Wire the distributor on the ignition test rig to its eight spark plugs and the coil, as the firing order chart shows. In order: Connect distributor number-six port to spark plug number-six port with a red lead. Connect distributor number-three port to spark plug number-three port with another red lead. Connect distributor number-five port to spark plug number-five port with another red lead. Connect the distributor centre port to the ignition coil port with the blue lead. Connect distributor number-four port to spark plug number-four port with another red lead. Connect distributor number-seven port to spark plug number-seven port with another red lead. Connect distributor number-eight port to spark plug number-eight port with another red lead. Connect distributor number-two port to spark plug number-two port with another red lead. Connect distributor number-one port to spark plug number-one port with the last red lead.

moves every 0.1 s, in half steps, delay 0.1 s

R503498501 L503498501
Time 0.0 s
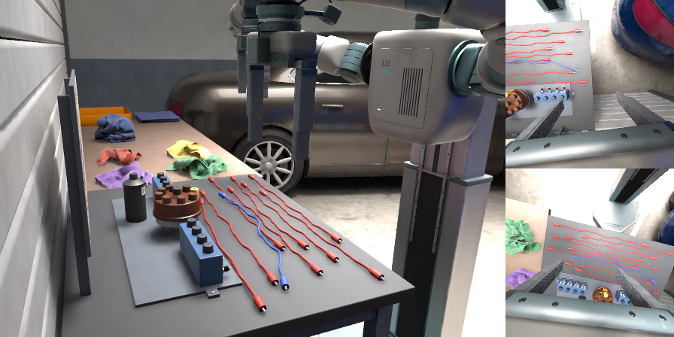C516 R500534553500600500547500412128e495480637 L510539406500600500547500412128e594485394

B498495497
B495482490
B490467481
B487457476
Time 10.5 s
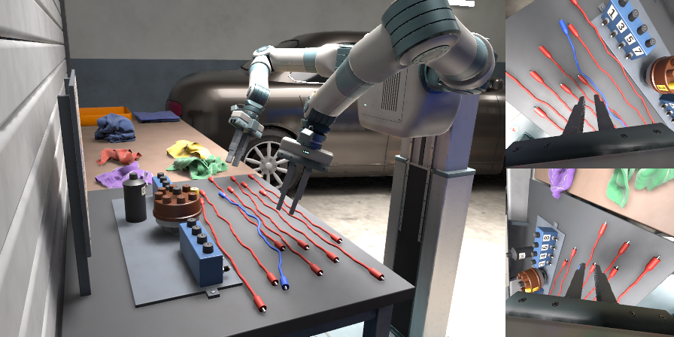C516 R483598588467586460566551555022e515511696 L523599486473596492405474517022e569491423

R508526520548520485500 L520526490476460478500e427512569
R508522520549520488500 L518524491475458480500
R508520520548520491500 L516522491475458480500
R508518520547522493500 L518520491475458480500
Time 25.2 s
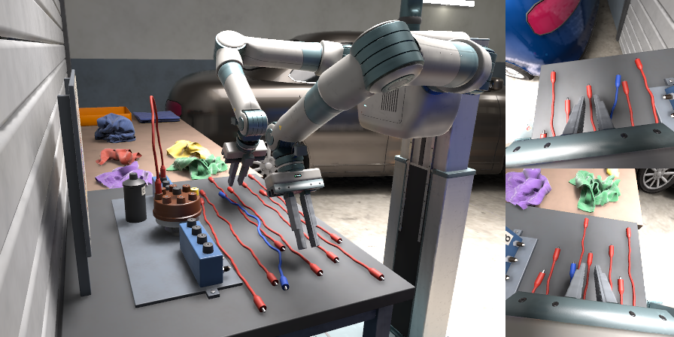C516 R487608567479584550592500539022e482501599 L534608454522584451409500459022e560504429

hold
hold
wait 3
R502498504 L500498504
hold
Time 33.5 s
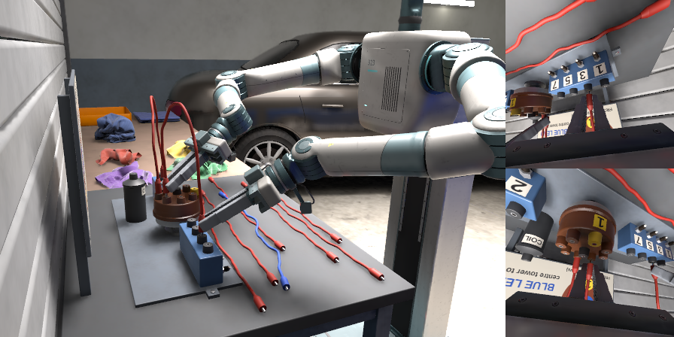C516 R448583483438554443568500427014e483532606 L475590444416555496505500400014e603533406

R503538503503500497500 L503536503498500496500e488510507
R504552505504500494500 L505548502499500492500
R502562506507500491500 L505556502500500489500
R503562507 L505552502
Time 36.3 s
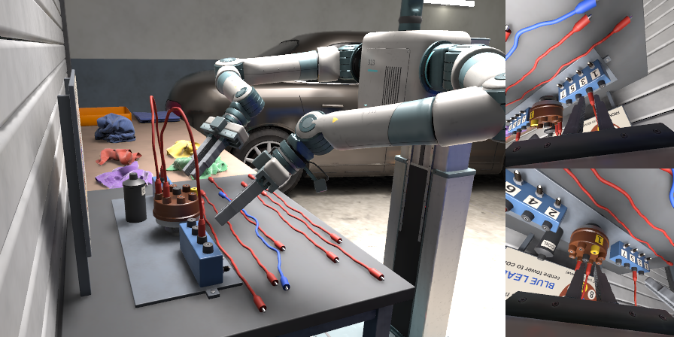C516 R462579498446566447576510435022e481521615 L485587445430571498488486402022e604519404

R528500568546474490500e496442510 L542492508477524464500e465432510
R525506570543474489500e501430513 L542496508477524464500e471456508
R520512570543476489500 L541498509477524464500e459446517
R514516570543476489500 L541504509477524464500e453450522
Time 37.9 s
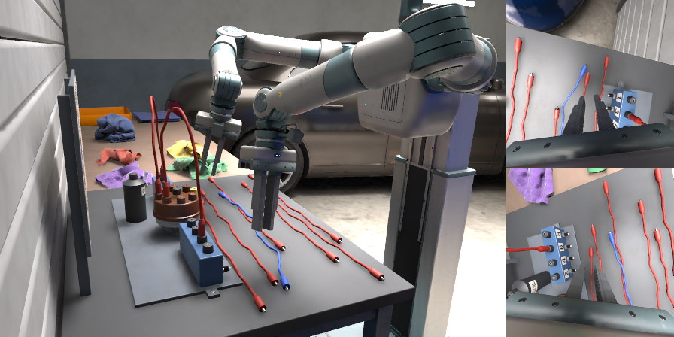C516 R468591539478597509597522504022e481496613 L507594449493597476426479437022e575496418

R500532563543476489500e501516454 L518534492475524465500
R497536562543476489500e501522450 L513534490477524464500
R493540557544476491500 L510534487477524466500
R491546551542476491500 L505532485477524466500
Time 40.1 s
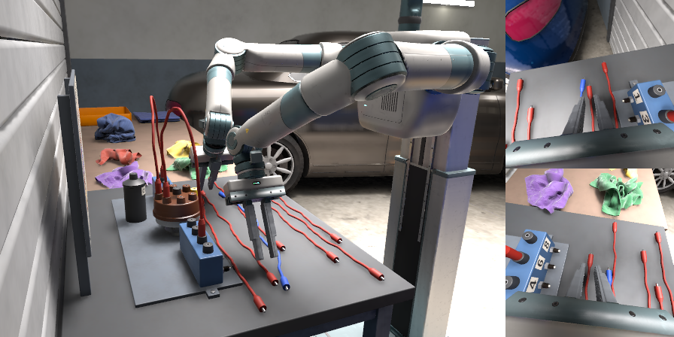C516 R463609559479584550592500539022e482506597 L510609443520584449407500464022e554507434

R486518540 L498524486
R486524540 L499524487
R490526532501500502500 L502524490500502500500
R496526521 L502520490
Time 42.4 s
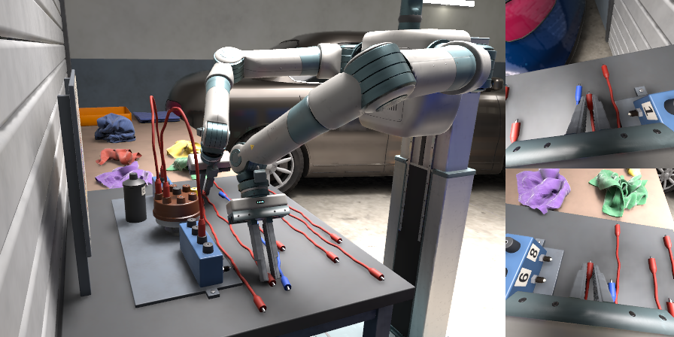C516 R460617567479584551592500539014e481513604 L512617435519584449406500465014e557511431

R512440493476512504500 L510452513510482524500
R513436490467516505500 L511450515515474531500
R512436488463520505500 L510450513517472536500
R510436487461520505500 L510450513518470538500
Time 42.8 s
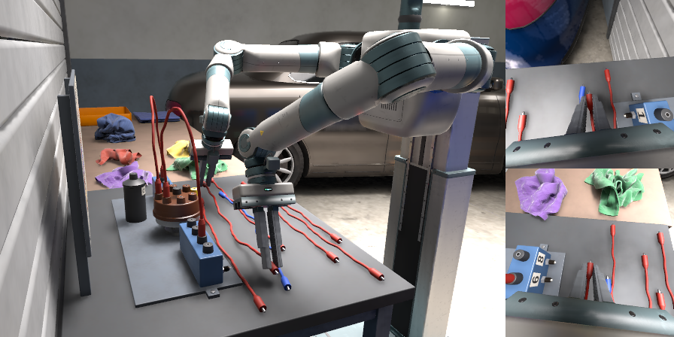C516 R462607565480589541594506533014e480508611 L513609437512588455411490456014e563507426

R507438486461520505500 L506450510518470538500
R506438484461520505500e509466579 L505450511518470538500
R506440482461520505500 L505452511518470538500e567482457
R504442479461520505500 L502454514518470538500
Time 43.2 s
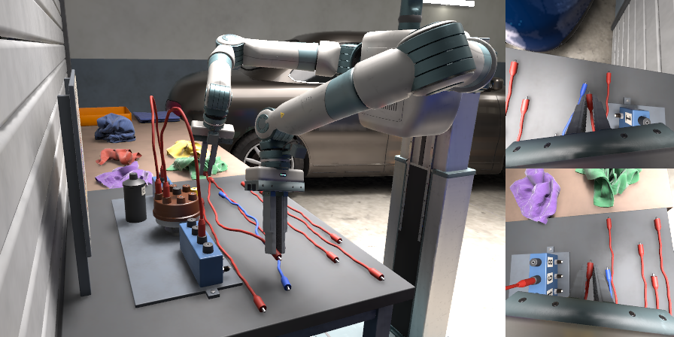C516 R463597563481596523597514520014e481502625 L514602439499593464423477441014e575503417

R505444474459520506500 L500454515518470538500
R503446471459520506500 L496456517518470538500
R502448469459520506500 L492458518518470538500
R502452462460520503500 L488462524518470538500
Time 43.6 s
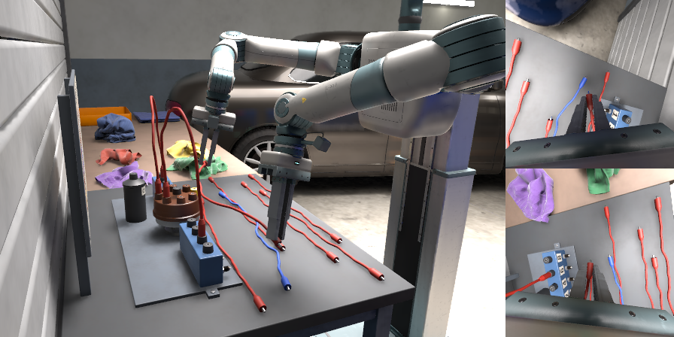C516 R463589559480598503598520505014e483498637 L514595441484595472440468426014e586500411

R503454455460518503500 L484464528518470538500
R504458446461518505500 L478466535518470538500
R505460439459518506500 L472468542518472538500
R502462432459520506500 L468470548518472538500
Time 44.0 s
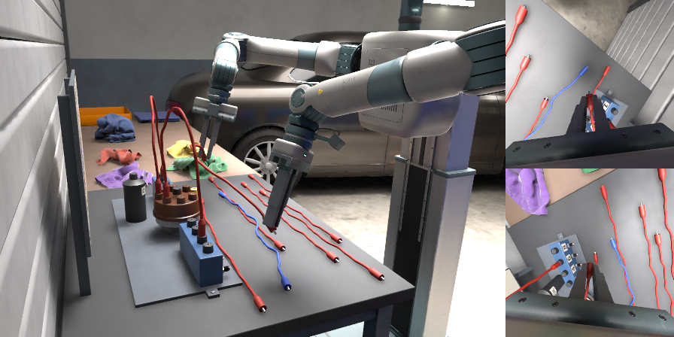C516 R463581551477596485597522490014e485499644 L510589445469592477461465415014e593502407

R502466426459520506500e500514504 L466472553518470538500
R499470420459520506500 L460472555518470538500
R498476416459520506500 L456474555519470540500e474524511
R494480418459518506500 L452476552517470541500e469532513
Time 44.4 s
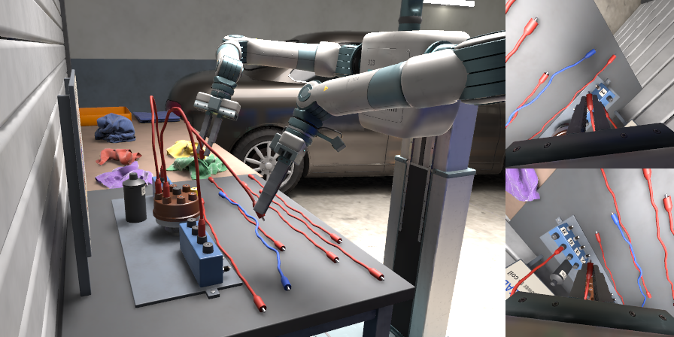C516 R463576539471590467594521474014e485501646 L504585453454586479483468407014e593506407

R489484420459518506500 L451476549517470541500
R484488424459518506500 L450480540516470539500
R477492429459520506500 L446484531518470538500
R472496433459520506500 L447488520518472538500
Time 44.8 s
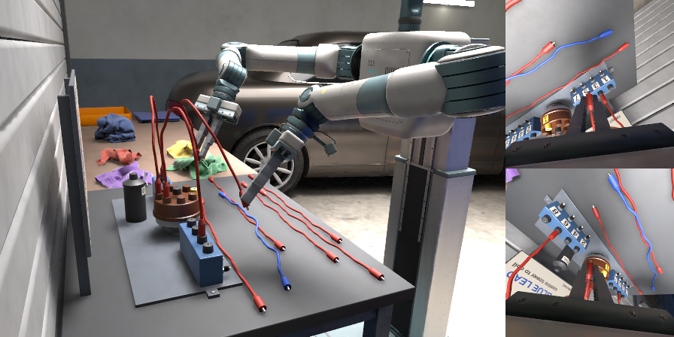C516 R462574526465580451590516460014e484507644 L496581460439576477506475403014e588511409

R468500439459520506500 L447494509519472540500
R466502443460520508500 L450500499517470541500
R462506444462520507500 L450504490516470539500
R458510441464518506500e504578472 L446510484515474535500e485558517
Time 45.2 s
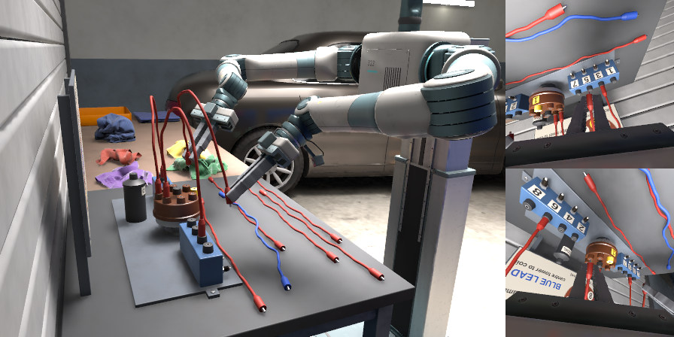C516 R456574516456567440585508447014e484518642 L487581461428564473526488404014e584520412

R450514436470514506500 L441514477512478530500e487550516
R446516427478510505500 L435520475508486520500e482536518
R445522425 L435524475505492511500e481526517
R454522437 L447524476e482514514
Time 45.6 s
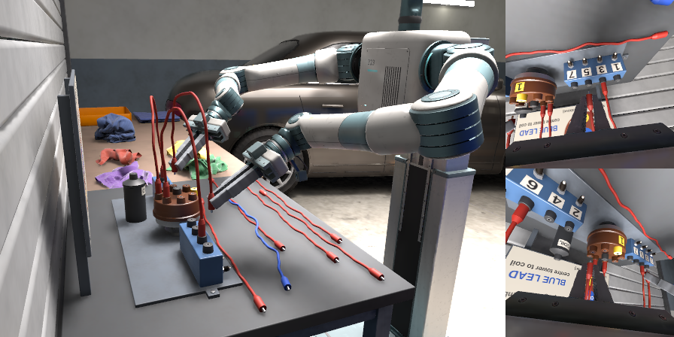C516 R448577505450556434580501440014e484529636 L477584458423555468538499408014e582528414

R466520455 L463522483
R484512476 L482514492
R494506492
hold
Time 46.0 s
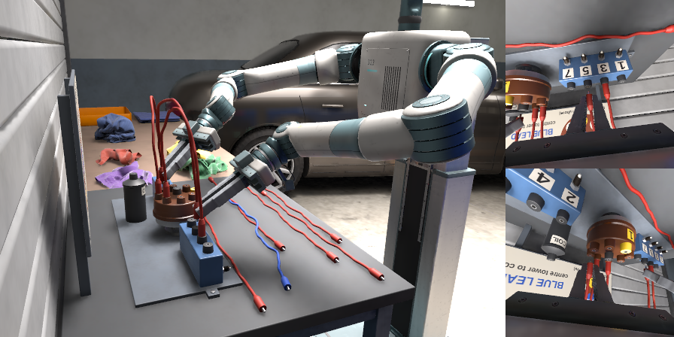C516 R443580498449555433580500440014e483532627 L471587455423554467539500408014e579531416

hold
hold
hold
hold
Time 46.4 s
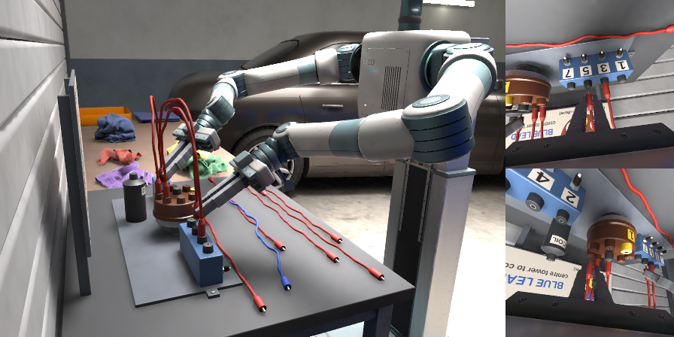C516 R442581498449555433580500440014e483533627 L471587455422554467539500408014e579531416

hold
R501502502 L500502500
R499506503 L500506500
R499510503 L500512500
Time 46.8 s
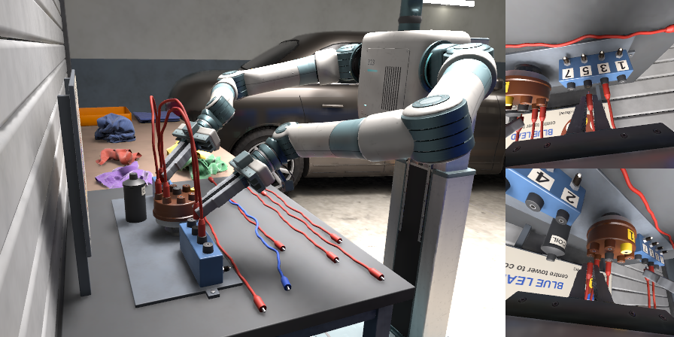C516 R442581498449555433580500440014e483533627 L471588455423554467539500408014e579531416

R501512502 L500514500
R501512502 L501516502
R503516501 L501518502
R503524503502500499500 L503526503
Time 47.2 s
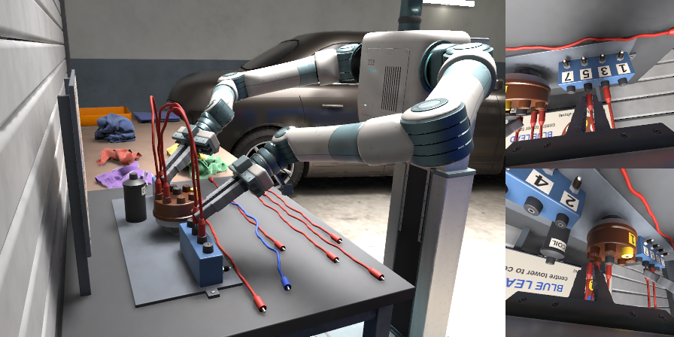C516 R442583498449555433580500440014e484534627 L470590455422554467539500408014e579532417

R503536503503500497500 L505538502501500497500
R504550505507500495500 L505552502503500492500
R503560503508500492500 L505564502504500488500e491516510
R503556503 L504564500
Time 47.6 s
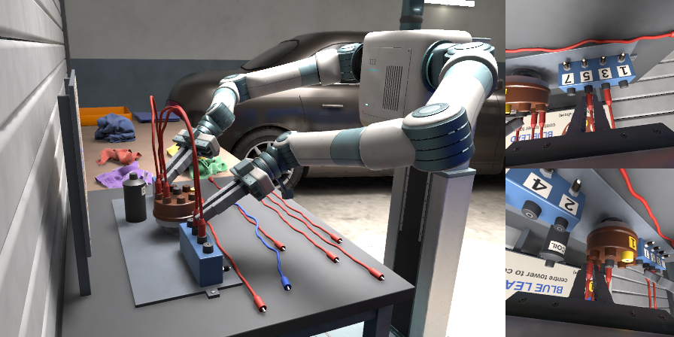C516 R442585498449554433580501440014e484537627 L471591455421552467539500408014e580535417

R503550503 L504558500
R503534503508498492500 L503542501505502487500
R503516501507498495500 L500520500504502490500
R503506501505500496500 L500506500503502492500
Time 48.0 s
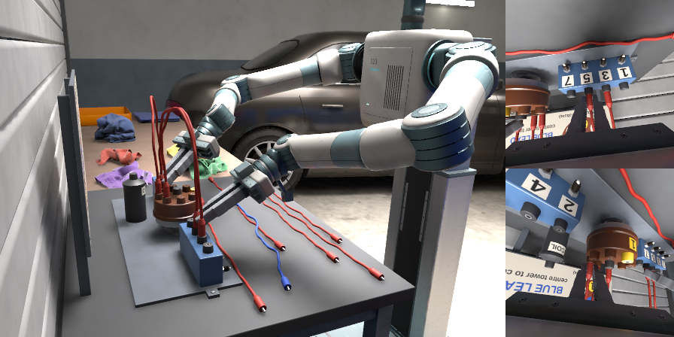C516 R442585498449553432580500440014e484538626 L471593455421552466539500408014e579536418

R503496501504500498500 L500496500502500495500
R503494501 L500494500
Re497486497
R503494501500500500500
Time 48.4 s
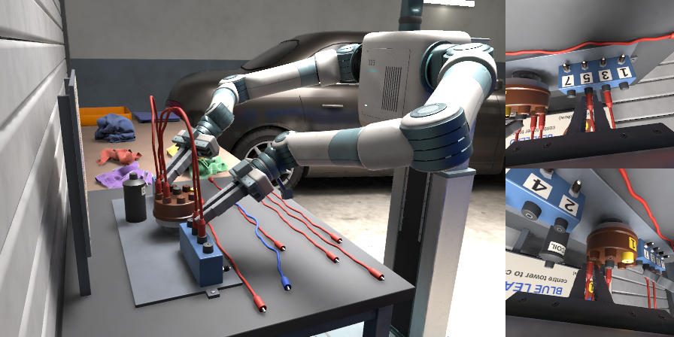C516 R442585498450555433580501440014e484537627 L471593455423554467539500408014e579535417

hold
hold
hold
hold
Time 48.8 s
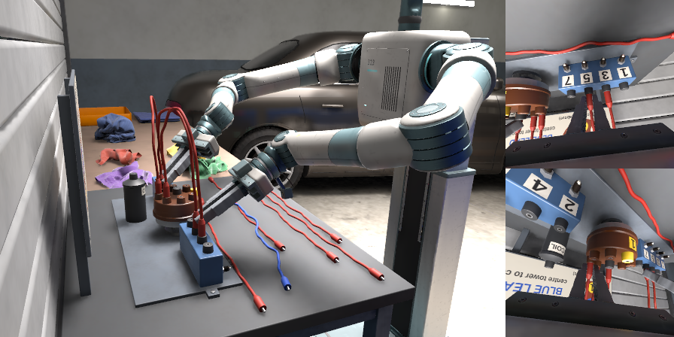C516 R442585498450555433580500440014e484535627 L471593455423555467539500408014e579534417

hold
R503494501498500501510 L501494502499500503510
R503494501498500501508 L501494502499500503508
hold
hold
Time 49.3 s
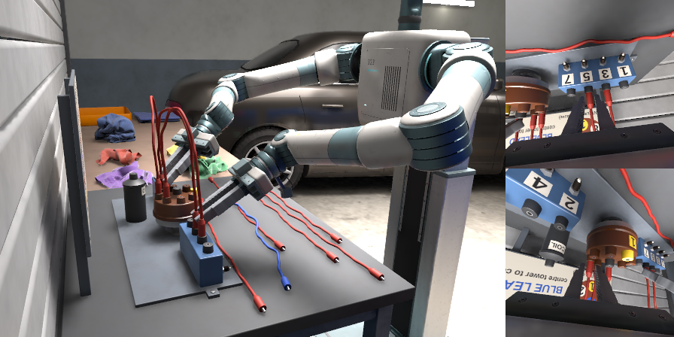C516 R442584498450554433580500440023e484535627 L470592455423554467539500408022e579534417

R505500507 L505498502
R514492518 L516490506e504492494
R526484532 L528482510498504496500e505480491
R533478543 L538474514493512488500
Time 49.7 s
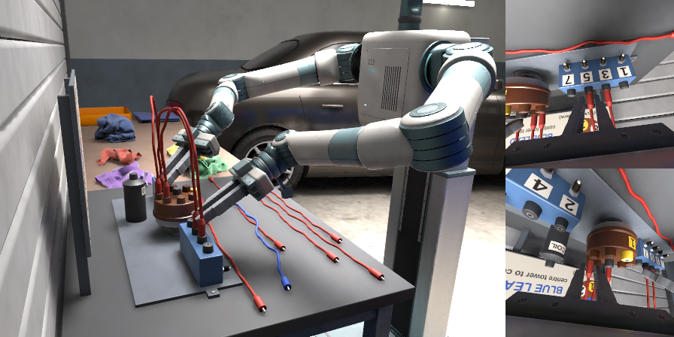C516 R443585498450554433580500440022e484535628 L471592455422554467539500408022e580534417

R537476547502500499500 L541474515487520479500
R539478547504498500500 L543476515481526471500
R536480546511494500500 L541480511480530467500
R535482544521488498500 L544482506479532465500
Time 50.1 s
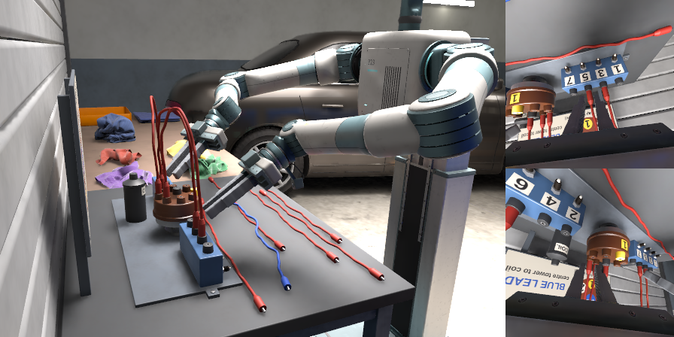C516 R448581506450555433580501440022e485534635 L477588457425559471530492405022e581527414

R535484544531484496500 L545486505479534465500
R538486545539480495500e486402504 L546490502478532463500
R539492547543478495500e487400495 L548494500478532463500e503432497
R540494549543478495500e490404491 L548498495478532463500e497450499
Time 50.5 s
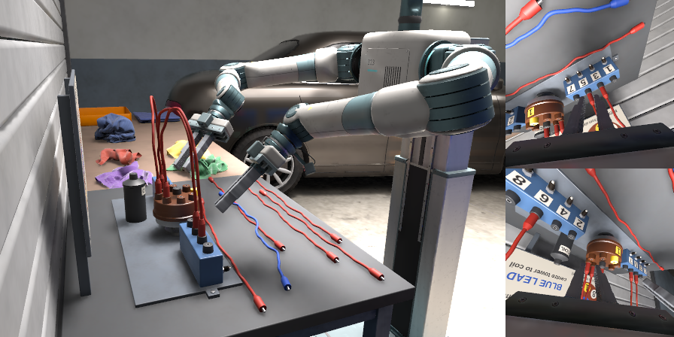C516 R453579513455564438584508447022e484524639 L484586458432570476510476403022e583517412

R540500549543478495500e494438492 L547500493479532465500e502440499
R539502547543478495500e494428481 L546502492479532465500e501460502
R539506547543478493500 L546504490479532465500e497446503
R538508545543478495500 L545508488478532463500
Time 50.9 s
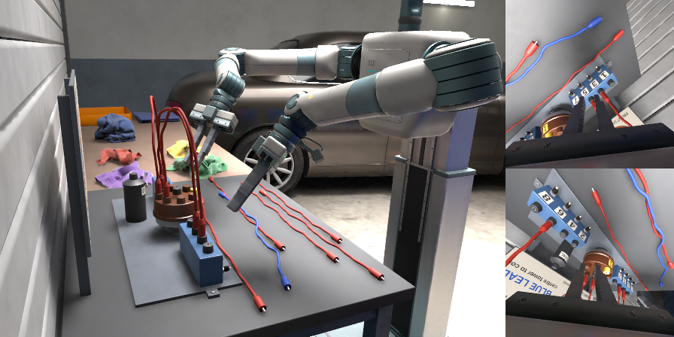C516 R459579520463578450590517461022e482511638 L491586457443579478487465407022e584508411

R538516545543478493500 L544512486478532463500
R537518543543478495500 L541512485478532463500
R535520544543478495500 L541512485478532463500
R537524543543478495500e495468452 L541514483479532465500
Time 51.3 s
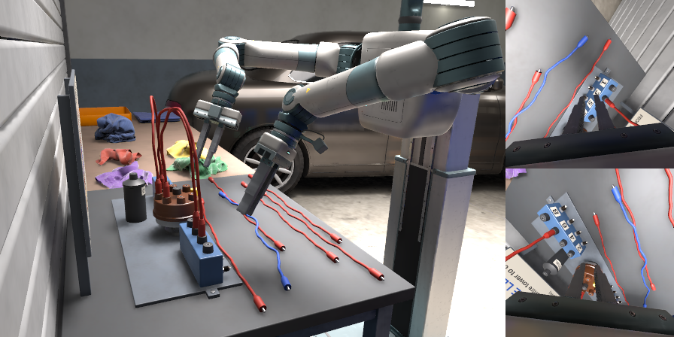C516 R465581527471589466595522477022e482502633 L498588455456587478463460416022e583500412

R537524541543478495500e496470448 L541514483479532465500
R537526541543478495500e496476443 L541516483479532465500
R534524540542478496500e497482441 L541518483478532463500
R534526540542478496500 L539518484478532463500
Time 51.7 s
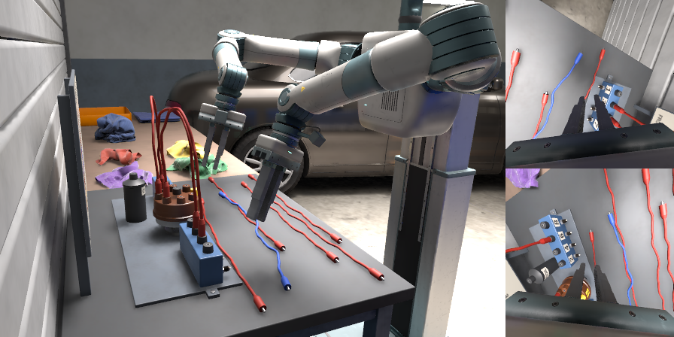C516 R470585534476596485597523494022e481497626 L504590452469592474441460430022e581496414

R532526541542478496500 L536518483478532463500
R532528541543478495500 L536520483479532465500
R532530541543478495500 L535522481479532465500
R530532542543480495500 L533524480477532466500
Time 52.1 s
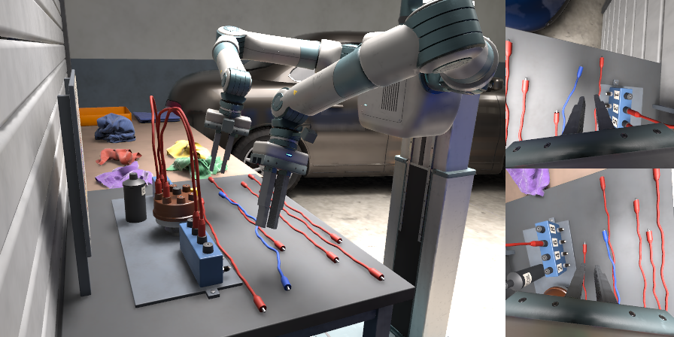C516 R475589539479598502597521510022e481495617 L509593450481593469424466444022e576493417

R528534541542478496500 L531526481477532464500
R525536539542478496500 L528528480477532464500e461528525
R521538539542478496500 L524530479478532463500e462532524
R515542537542478496500 L522534480479532465500e464534523
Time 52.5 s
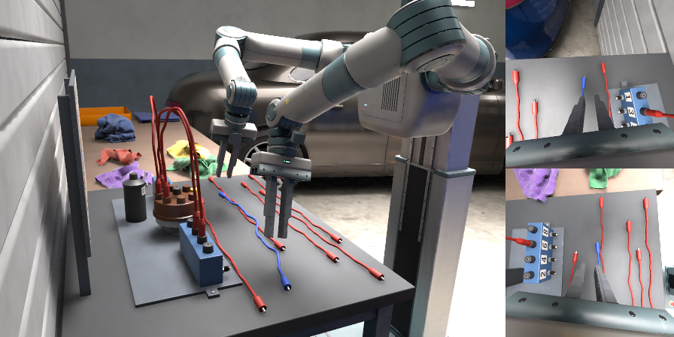C516 R479595547479595525595514528022e481496607 L515598446494591459409478465022e570494421

R512544534542480496500 L516534480480532467500e466540523
R504542531537482495500 L512534482481528471500e471550519
R500540526529486497500 L508532484484522476500
R497538523517490499500 L505530485489514485500
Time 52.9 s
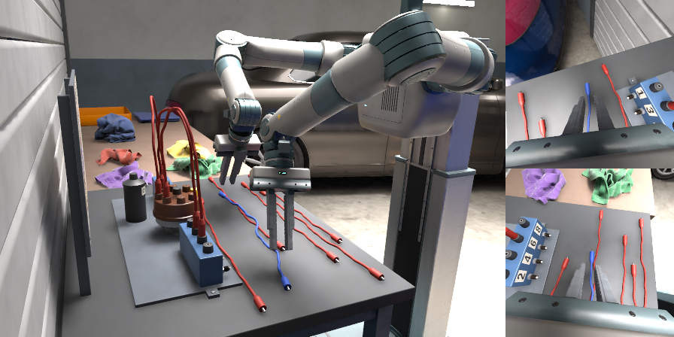C516 R481602552477587543591504541022e483501596 L518604443503586450402494484022e565500425

R497534519 L504524488
R499522513503498501500
L504506498
hold
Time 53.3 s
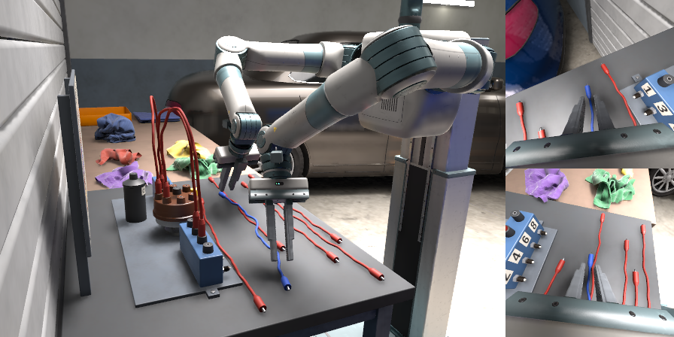C516 R480608555476584549589500545022e483505592 L518608440506584446401500490022e563505426

L503500501
hold
R501498502
R497502508 L502502495500498500500
R492508518500498500500 L504506483500496500500
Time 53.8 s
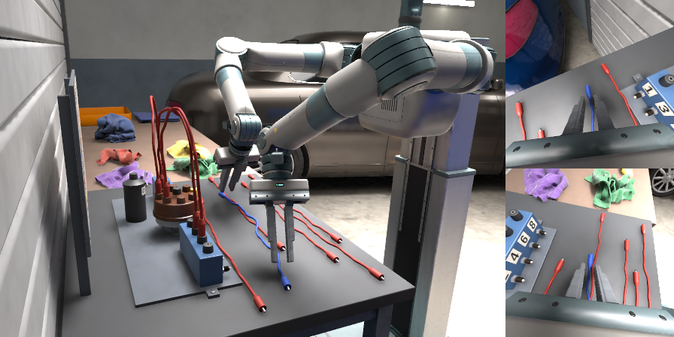C516 R480609555476584549589500545022e483506592 L518609440506584446401500490022e563505426

R489514531e496502521 L507512469500492500500
R485520541e497500514 L509518459501492502500e522526480
R482522540500498500500e494508528 L511522459501490502500e525540477
R483524531e496510521 L510526466501492502500e524544479
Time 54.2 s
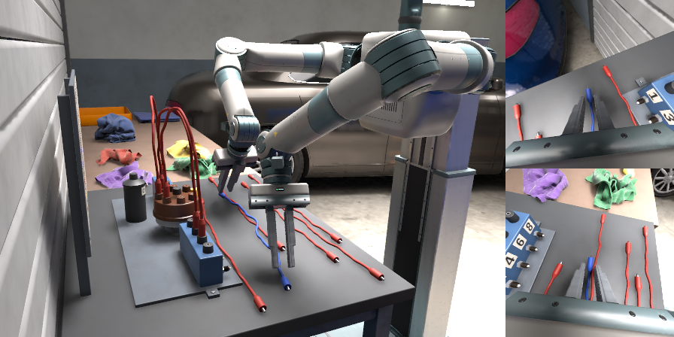C516 R479611559475584549589500545022e482506595 L519611436507584446401500487022e565506424

R484520520498498501500e497520519 L506526478500494500500e513534490
R483514507 L502522488e502530499
R484506498 L501518497e495518504
R484502494 L501512502
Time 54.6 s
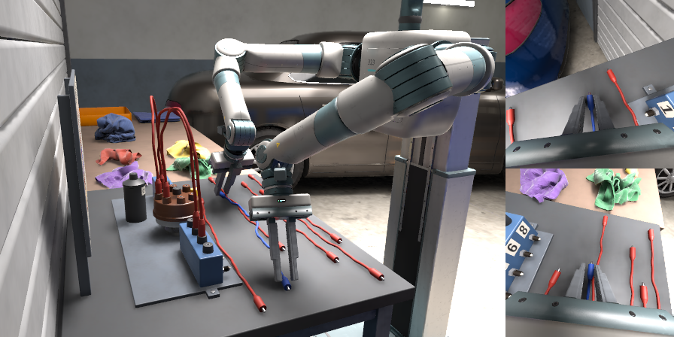C516 R475614563475584548589500546022e482507598 L520615431509584447401500483022e568512421

R489504494
R494508496500500500500 L503502501
R500512500
R501512502
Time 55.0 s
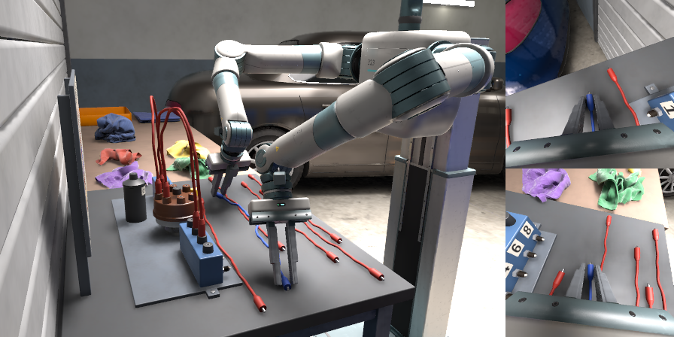C516 R473615561475584548589500546022e482508598 L520617431509584446402500483022e568513422

hold
hold
R503500501
hold
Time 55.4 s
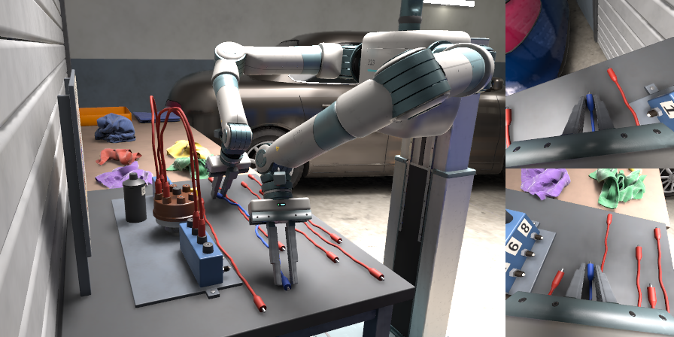C516 R473617562475584548589500546022e482510597 L520617431509584446401500483022e568513422

hold
R503500501500500500478 L503500501500500500478
hold
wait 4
R501484502 L501482502
